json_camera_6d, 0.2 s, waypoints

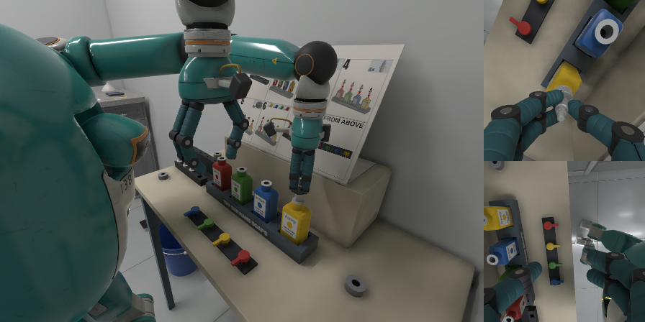R -44 -8 360, 0 90 44, -77 28 -57, 49, tips 0 -33 145, 12 32 147, -12 32 146. L 125 49 475, 1 91 41, 32 -39 86, 3, tips 0 11 145, 12 -9 147, -12 -9 147. Base. Camera 427, 0 -90 -44
{"right": {"position": [-0.044, -0.008, 0.360], "rotation": [0.635, 0.343, -0.692, -0.773, 0.278, -0.571], "gripper": 0.049, "thumb": [0.000, -0.033, 0.145], "index": [0.012, 0.032, 0.147], "middle": [-0.012, 0.032, 0.146]}, "left": {"position": [0.125, 0.049, 0.475], "rotation": [-0.946, -0.128, 0.297, 0.323, -0.391, 0.862], "gripper": 0.003, "thumb": [0.000, 0.011, 0.145], "index": [0.012, -0.009, 0.147], "middle": [-0.012, -0.009, 0.147]}, "base": [0.000, 0.000, 0.000]}

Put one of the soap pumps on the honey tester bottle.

{"right": {"position": [-0.044, -0.008, 0.360], "rotation": [0.635, 0.343, -0.692, -0.773, 0.278, -0.571], "gripper": 0.049, "thumb": [0.000, -0.033, 0.146], "index": [0.012, 0.032, 0.147], "middle": [-0.012, 0.032, 0.146]}, "left": {"position": [0.125, 0.054, 0.477], "rotation": [-0.946, -0.127, 0.298, 0.324, -0.393, 0.861], "gripper": 0.000, "thumb": [0.000, 0.007, 0.144], "index": [0.012, -0.005, 0.146], "middle": [-0.012, -0.006, 0.145]}, "base": [0.000, 0.000, 0.000]}
